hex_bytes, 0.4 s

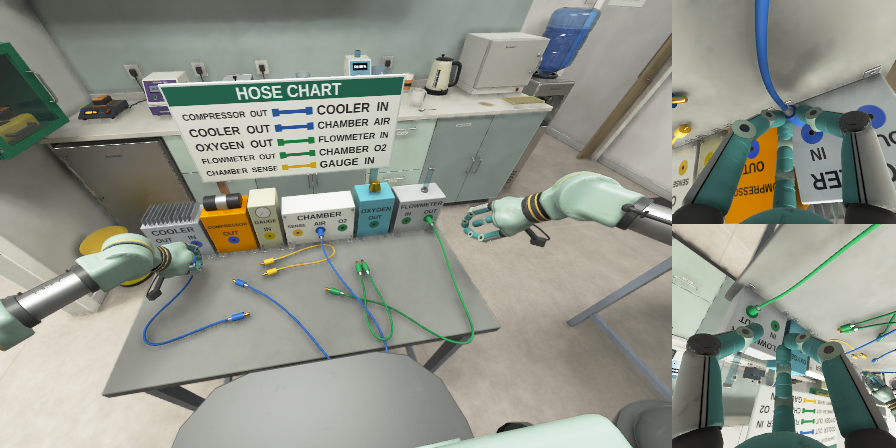R 357 457 450, -37 81 46, -87 -12 -48, 18, tips 0 -34 146, 8 4 147, -7 4 147. L -411 577 425, 1 82 57, -98 12 -16, 6, tips 0 23 144, 4 -3 147, -5 -1 147. Base. Camera 1484, 0 70 71, 100 0 0

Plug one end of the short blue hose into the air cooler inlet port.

800800800800800800E038008008008008008008008008006E48398028BA9418FDC02800800800800800800800800800800800800
